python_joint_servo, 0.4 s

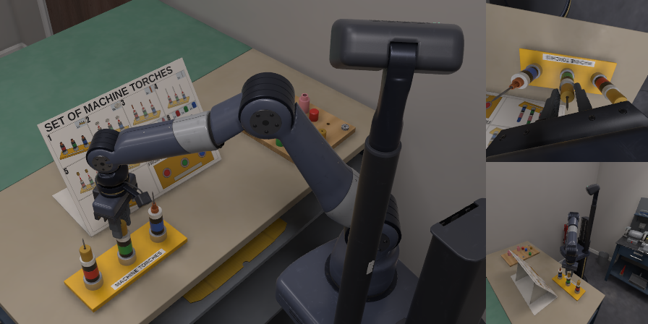R joints -52 43 65 0 72 -166, 389 428 129, 1 1 -100, -63 78 0, 30. Torso joints 520. Base. Camera -514 693 1147, 62 -40 -67, -54 -84 0
arm.servo_j([-0.915, 0.745, 1.131, -0.001, 1.256, -2.902])
arm.gripper.move(0.030)
torso.move(0.520)
base.move(0.000, 0.000, 0.000)

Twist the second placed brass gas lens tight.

arm.servo_j([-0.913, 0.748, 1.128, 0.004, 1.258, -2.245])
arm.gripper.move(0.017)
